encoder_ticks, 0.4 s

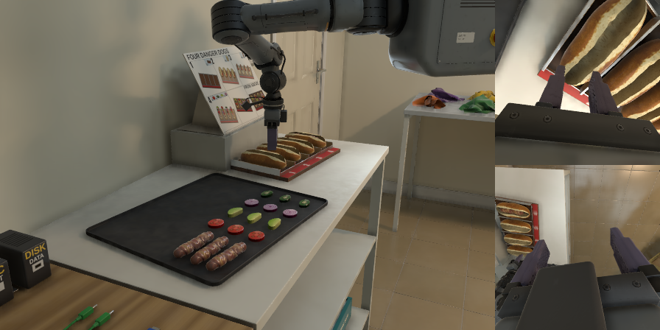R joints 160 26 -127 113 -68 56 -164, 392 -159 523, 0 0 -100, -50 -87 0, 94. L joints 80 78 -106 121 -68 -15 18, 328 388 101, 0 0 -100, 92 -38 0, 37. Torso joints 637. Base. Camera -1075 874 529, 91 -26 -32, -28 -96 0
3869,2348,601,3330,1272,2681,186,94,2957,2934,844,3423,1271,1880,2253,37,637,0,0,2048

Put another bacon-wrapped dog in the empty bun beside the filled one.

3869,2347,601,3330,1271,2682,186,94,2916,3144,838,3477,1323,1870,2195,37,637,0,0,2048
